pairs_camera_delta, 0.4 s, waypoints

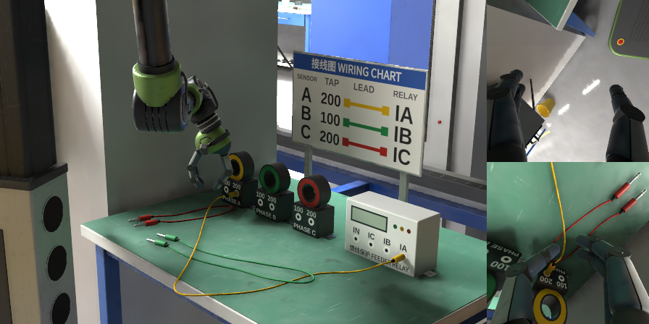R -90 55 1878, -13 94 32, -98 -17 12, 24, tips 0 -21 145, 12 20 147, -12 20 146. L -531 46 1769, 12 77 62, -28 63 -72, 126, tips 0 75 145, 12 -74 147, -12 -74 147. Base. Camera 681, 0 -96 -28

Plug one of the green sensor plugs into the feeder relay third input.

R: position x=-32 y=+25 z=-75 rotation rx=-0.1 ry=-29.3 rz=-12.4 grip=+1 thumb thumb_x=+0 thumb_y=+0 thumb_z=+0 index index_x=+0 index_y=+0 index_z=+0 middle middle_x=+0 middle_y=+1 middle_z=+0 | L: position x=+0 y=+0 z=+0 | base forward=+0 left=+0 turn_left=+0.0
